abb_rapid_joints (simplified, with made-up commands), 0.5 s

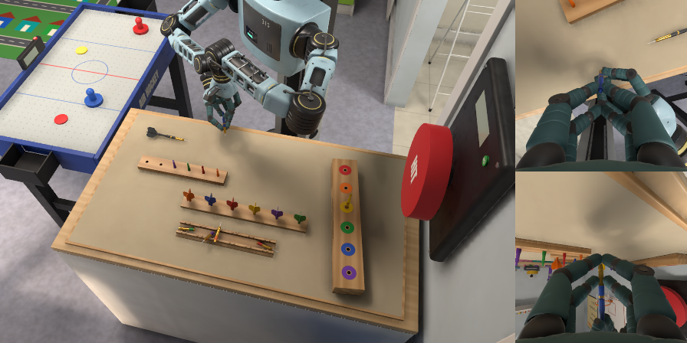R joints 44 33 -73 127 -141 50 108, 367 105 88, 28 77 -57, -94 35 1, 0, tips 19 -6 130, 19 8 130, -19 10 132, -19 -10 131. L joints 93 43 -82 126 97 -99 -168, 354 113 164, 1 4 -100, 31 -95 -3, 0, tips 19 7 132, 19 -9 132, -19 -5 130, -19 5 130. Torso joints 642. Base. Camera 870 920 1142, -37 -46 -81, -78 63 0
T_ROB_R: MoveAbsJ [44.4,32.6,-72.8,126.8,-141.3,50.1,108.3], v10, fine, tool0;
T_ROB_R: g_MoveTo 0.0;
T_ROB_R: Set_thumb [18.7,-5.5,130.5];
T_ROB_R: Set_index [18.6,7.8,130.2];
T_ROB_R: Set_middle [-18.6,10.1,131.6];
T_ROB_R: Set_ring [-18.6,-10.2,131.4];
T_ROB_L: MoveAbsJ [93.1,42.6,-82.1,126.0,96.9,-98.9,-167.9], v10, fine, tool0;
T_ROB_L: g_MoveTo 0.0;
T_ROB_L: Set_thumb [18.5,7.1,131.5];
T_ROB_L: Set_index [18.6,-9.0,131.6];
T_ROB_L: Set_middle [-18.6,-5.2,130.0];
T_ROB_L: Set_ring [-18.6,5.3,129.9];
Set_torso [641.9];
Set_base [0.0,0.0,0.0];

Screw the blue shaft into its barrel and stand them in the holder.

T_ROB_R: g_MoveTo 16.9;
T_ROB_R: Set_thumb [18.7,-15.5,131.5];
T_ROB_R: Set_index [18.6,17.1,131.2];
T_ROB_R: Set_middle [-18.6,16.4,131.4];
T_ROB_R: Set_ring [-18.6,-16.4,131.4];
T_ROB_L: MoveAbsJ [93.2,42.5,-82.1,125.9,97.0,-98.9,-167.9], v10, fine, tool0;
T_ROB_L: Set_thumb [18.5,-8.2,124.2];
T_ROB_L: Set_index [18.6,17.0,116.4];
T_ROB_L: Set_middle [-18.6,13.3,119.2];
T_ROB_L: Set_ring [-18.6,-13.2,119.1];
Set_base [0.0,0.2,0.0];
